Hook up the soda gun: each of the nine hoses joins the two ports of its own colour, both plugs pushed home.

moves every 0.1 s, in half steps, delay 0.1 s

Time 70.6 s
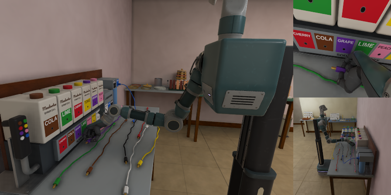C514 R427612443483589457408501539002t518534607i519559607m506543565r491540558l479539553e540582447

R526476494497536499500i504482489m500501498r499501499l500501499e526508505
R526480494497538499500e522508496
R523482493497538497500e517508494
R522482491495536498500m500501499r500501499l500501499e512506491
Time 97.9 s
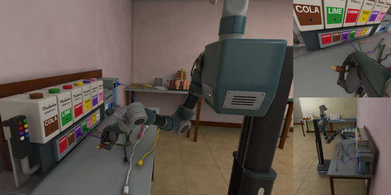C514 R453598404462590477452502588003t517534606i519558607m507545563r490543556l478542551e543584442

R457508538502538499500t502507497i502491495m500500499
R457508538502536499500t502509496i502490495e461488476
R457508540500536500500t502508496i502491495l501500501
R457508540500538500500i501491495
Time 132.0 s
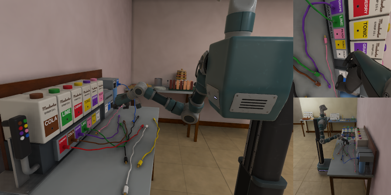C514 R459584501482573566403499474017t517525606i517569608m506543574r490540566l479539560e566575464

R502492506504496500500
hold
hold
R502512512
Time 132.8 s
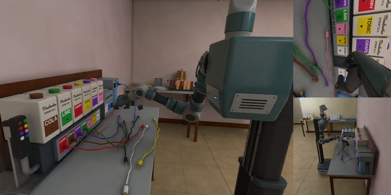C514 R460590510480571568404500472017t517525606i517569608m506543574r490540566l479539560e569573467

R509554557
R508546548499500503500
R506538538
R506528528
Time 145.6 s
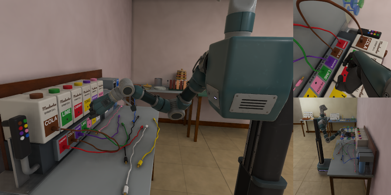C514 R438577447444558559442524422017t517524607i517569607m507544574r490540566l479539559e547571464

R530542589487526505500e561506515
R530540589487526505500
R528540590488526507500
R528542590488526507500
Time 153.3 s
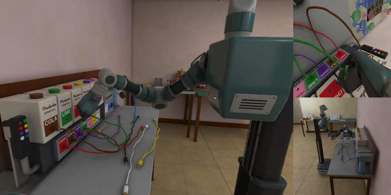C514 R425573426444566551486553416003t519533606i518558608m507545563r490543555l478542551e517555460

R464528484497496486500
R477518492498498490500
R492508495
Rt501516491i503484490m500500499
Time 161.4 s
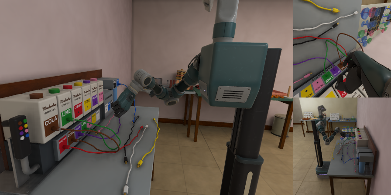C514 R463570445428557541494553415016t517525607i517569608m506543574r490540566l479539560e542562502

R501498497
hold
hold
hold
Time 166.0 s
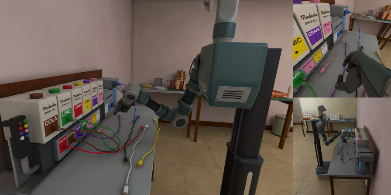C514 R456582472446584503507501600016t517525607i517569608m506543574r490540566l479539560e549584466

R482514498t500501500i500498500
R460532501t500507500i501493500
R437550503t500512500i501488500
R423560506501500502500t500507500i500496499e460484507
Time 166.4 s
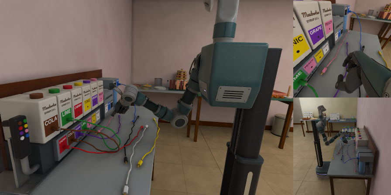C514 R447589472446584503507500600007t517531607i518563609m506543574r490540566l479539560e545583464

R417564506t501503498i501496497m500500499r500500499l500501499e450474521
R419564508t500494500i500497500m500501500r500501500l501500500e444466526
R429554506t500499500i500496501e449470511
R444544505t500502501i500497501r500500501e458478497
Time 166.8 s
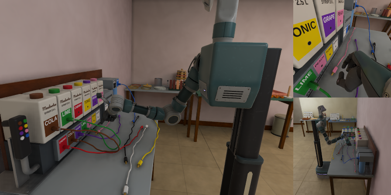C514 R431602474445584504507500600005t518532606i518559608m506543574r490540566l479539559e534577468

R460532501e466480500
R472520500501500502500t500504500e472480511
R487508501t500505497i501494497m500500499r500500499l500500499
R497502499t501510493i502488493m500500497r500500497l500500498
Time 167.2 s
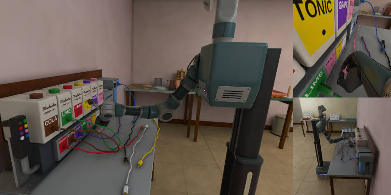C514 R423608475445583504507500600000t518536607i518557608m506544574r490540566l479539560e528574468

Rt500499500i500501500m500500501r499500500l499500500
Rt500498502m500500502r500500501l500500501
R501500497i499505503
R499510498t500499501
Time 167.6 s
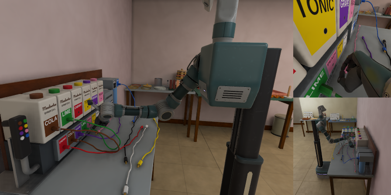C514 R423609475445583504507500600000t518538605i519556607m506544574r490540566l479539559e528574468

R495522498500498500500
R493536498
R493542498
R497536497
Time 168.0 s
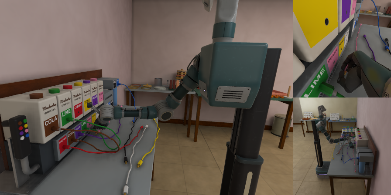C514 R421615475445583503506500600000t518537606i519556608m506544574r490540566l479539560e527574466

R499524498
R501516497
R501510497
R501512497
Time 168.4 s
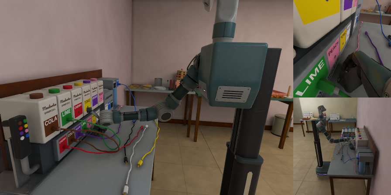C514 R421619475445583504506500600000t518537606i519556608m506544574r490540566l479539560e527574465

R502510499497500499500
R506510498
R512510498497500497500
R521510498497500493500
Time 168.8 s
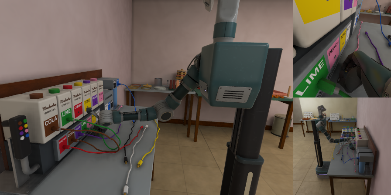C514 R421619475445584503506500600000t518537606i519556608m506544574r490540566l479539560e527574465

R530510499498500490500
R537510503498500490500
R545508506498500490500e526510522
R542508509497500493500
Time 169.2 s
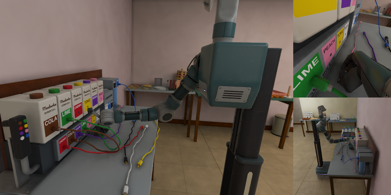C514 R427620475451587503506500600000t518537606i519556607m506543574r490540566l479539560e531576468

R532506511498500494500i499502501
R517490506m501500500
R505472502
R500450500
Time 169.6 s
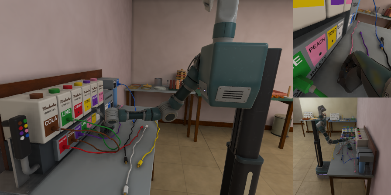C514 R432619477454589502506500600000t518537606i518557608m507543574r490540566l479539560e533576471

R501442497m499500500
R501462497
Ri500499500
R502498499
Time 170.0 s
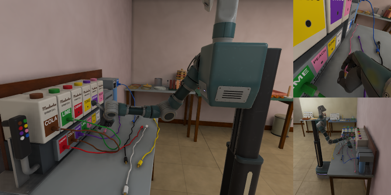C514 R431610477454589502506500600000t518537606i518557608m506543574r490540566l479539560e533576471

hold
R504496499t500497500i500503499
R506480500500492500500t500492502i499509500
R508458505500482500500t499489500i498512500
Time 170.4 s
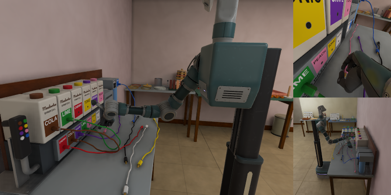C514 R432607477454589500501501600006t518532607i518563608m506543574r490540566l479539560e533576473

R513434510500474500500t499491500e519488550
R517420511500468500500e521482560
R517414511500464500500e522480562
R517416511500462500500e519478559
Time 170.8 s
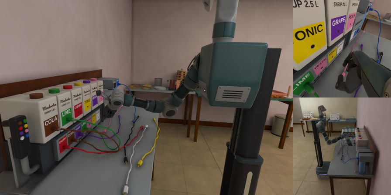C514 R435592480455589491481501598016t517525606i517569608m506543574r490540566l479539560e538572484

R515420511500464500500e517474556
R513430512500464500500e518472553
R510454515500464500500
R506480517500464500500
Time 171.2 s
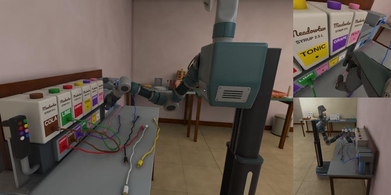C514 R438578483460589477451500587017t517525606i517569608m506543574r490540566l479539560e542567496

R503494518498464501500
R503498518498464501500
R502498516500464500500
R502498516500464500500
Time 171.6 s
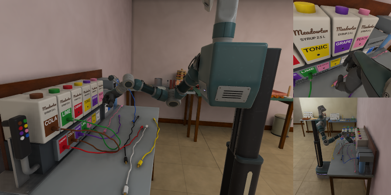C514 R438577487468589467429501571017t517525606i517569608m506543574r490540566l479539560e548562504

R502498516500464500500
R503498518500464500500
R503498518500464500500
R503498518501464502500e506470528
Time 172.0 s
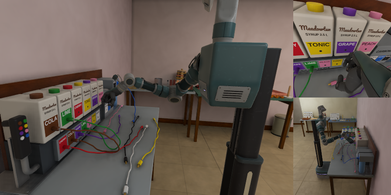C514 R439577491478589459413501549017t517525606i517569608m506543574r490540566l479539560e550557510

R502498516499464503500
R502498516498464501500
R501500515500464500500
R499506515500464500500
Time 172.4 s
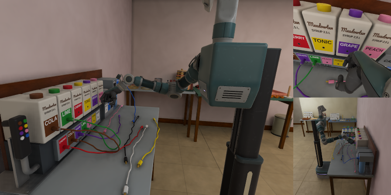C514 R439577494488588455404501527017t517525606i517569608m506543574r490540566l479539560e550552514

R500536511500470500500
R498568507500476500500
R497592503500484500500
R496598500501490502500
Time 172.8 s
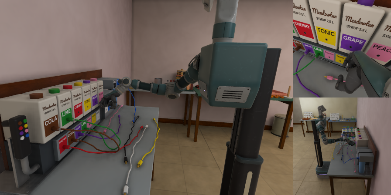C514 R438591497497588453400501509017t517525606i517569608m506543574r490540566l479539560e546554510

R497588497503494501500
R499572496502496499500
R499550498500496500500
R499534498
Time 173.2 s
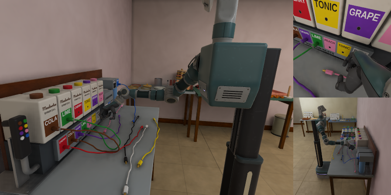C514 R438607497498588453400501505017t517525606i517569608m506543574r490540566l479539560e543559505

R501516497
hold
hold
hold
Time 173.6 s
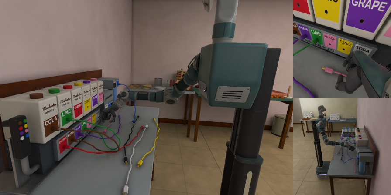C514 R438610497498588453400501505017t517525606i517569608m506543574r490540566l479539560e543560504

hold
hold
R502498499
R502496499
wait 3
R500506489503498501500
R500512478503496501500
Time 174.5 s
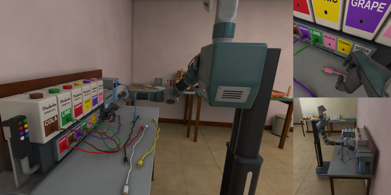C514 R437609497498589453400500505017t517525606i517569608m506543574r490540566l479539560e543560504

R499520468502494499500
R497524465502494499500
R497528465501494502500
R499528468501494502500
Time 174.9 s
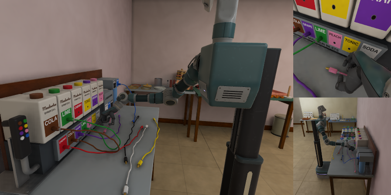C514 R437614491500589455400500500017t517525606i517569608m506543574r490540566l479539560e541563501

R500528477
R501524485
R502516489
R502510495
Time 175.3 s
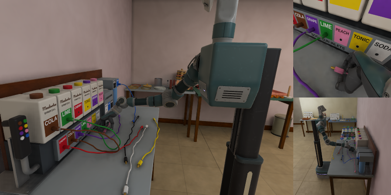C514 R436620486501589455400500498017t517525606i517569608m506543574r490540566l479539560e540564498

R501504497
hold
hold
hold
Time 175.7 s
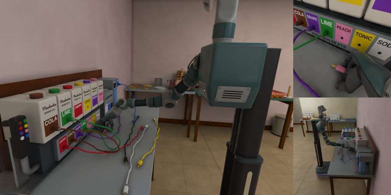C514 R436622486501589455400500498017t517525606i517569608m506543574r490540566l479539560e540565497

R503500497t501505500i501495500
hold
Ri501495500
Ri500495500
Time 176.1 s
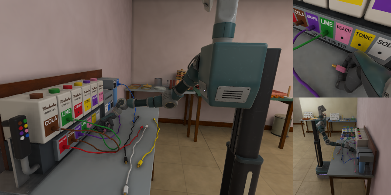C514 R436622486501589455400500498010t518529606i518565608m506543574r490540566l479539560e540565497

Rt500501500i500495500
Rt500502500i501495500
Rt500503500
Rt500503499i501496498
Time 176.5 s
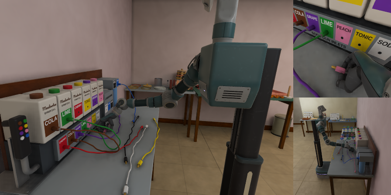C514 R436622486501589455400500498006t518531607i519560609m506543574r490540566l479539560e540565497

Rt501511494i502488493m500500497r500500498l500501498
Rt502518490i503482488r500500497l501500497
Rt501514494i502487493m500500497r500500497l501500497
Rt501509496i501492497m500500497r500500497l501500497
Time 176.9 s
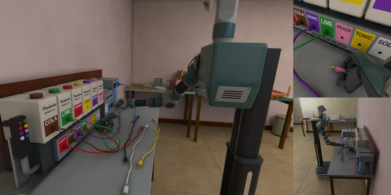C514 R436622486501589455400500498003t518532606i519558606m506543571r490540563l479539557e540565497

Rm500500497r500500497
Rt501510495i501491496m500500497r500500497l500500498
Rm500500497r500500497l500500498
hold
